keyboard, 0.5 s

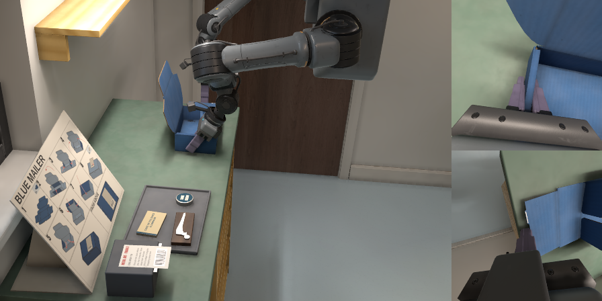R -51 973 1986, -1 95 -31, -6 -31 -95, 0. L -83 969 1634, -55 84 3, 4 0 100, 13. Base. Camera 993, 2 51 86, 100 -3 0

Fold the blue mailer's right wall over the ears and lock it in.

R> a1 r28 s23 k25 j1 L> x9
